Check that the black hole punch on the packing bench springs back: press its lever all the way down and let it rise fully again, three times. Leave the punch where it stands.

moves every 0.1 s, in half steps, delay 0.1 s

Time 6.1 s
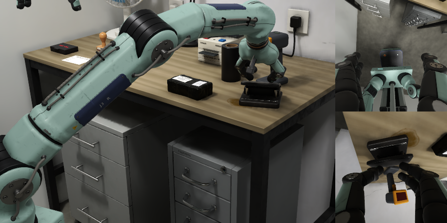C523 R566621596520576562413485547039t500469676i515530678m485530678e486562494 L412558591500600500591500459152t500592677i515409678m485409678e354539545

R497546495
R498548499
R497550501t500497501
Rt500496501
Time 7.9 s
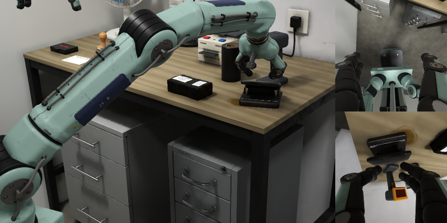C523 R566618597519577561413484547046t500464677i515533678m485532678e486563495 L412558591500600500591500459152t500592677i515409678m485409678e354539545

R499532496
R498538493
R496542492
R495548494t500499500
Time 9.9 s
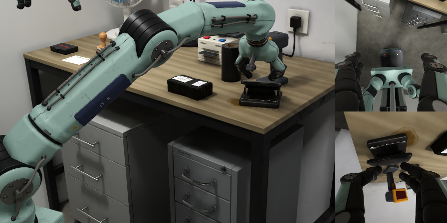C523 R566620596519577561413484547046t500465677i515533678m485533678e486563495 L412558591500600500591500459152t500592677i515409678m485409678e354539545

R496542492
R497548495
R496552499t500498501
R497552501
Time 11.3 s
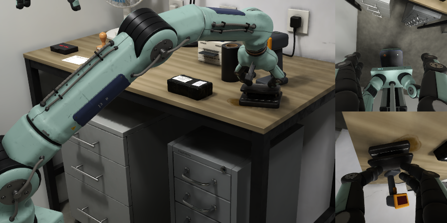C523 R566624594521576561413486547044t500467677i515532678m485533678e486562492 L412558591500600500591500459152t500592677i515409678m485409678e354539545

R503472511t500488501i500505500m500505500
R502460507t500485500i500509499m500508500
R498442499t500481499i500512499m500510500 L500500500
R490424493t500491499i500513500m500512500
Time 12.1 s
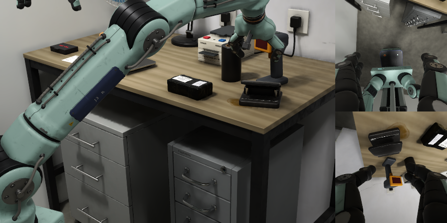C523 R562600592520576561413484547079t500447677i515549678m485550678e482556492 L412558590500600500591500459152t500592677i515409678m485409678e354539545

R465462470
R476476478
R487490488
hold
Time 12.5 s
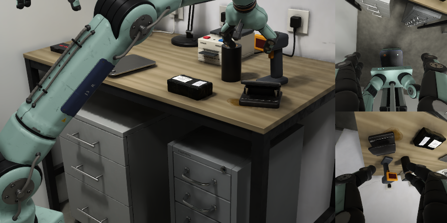C523 R555593587520576561413485547080t500448677i515550678m485550678e476548485 L412558591500600500591500459152t500592677i515409678m485409678e354539545

hold
hold
hold
hold
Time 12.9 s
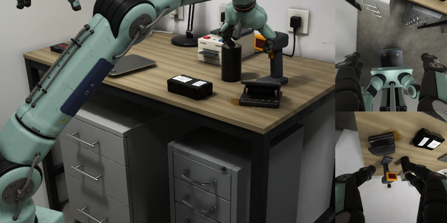C523 R555593587519577561413484547080t500448677i515550678m485550678e476547485 L412558591500600500591500459152t500592677i515409678m485409678e354539545

hold
hold
hold
hold
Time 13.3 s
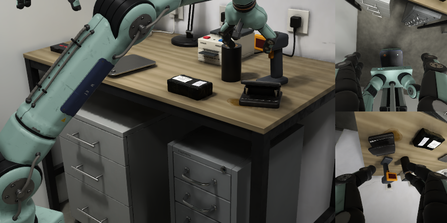C523 R555593587519577561413484547080t500448677i515550678m485550678e476547485 L412558591500600500591500459152t500592677i515409678m485409678e354539545

hold
hold
hold
hold
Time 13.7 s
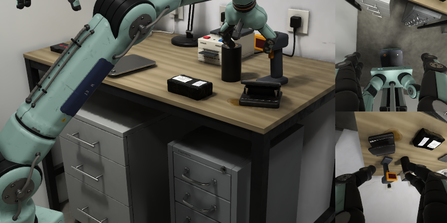C523 R555593587519577561413484547080t500448677i515550678m485550678e476547485 L412558591500600500591500459152t500592677i515409678m485409678e354539545

done
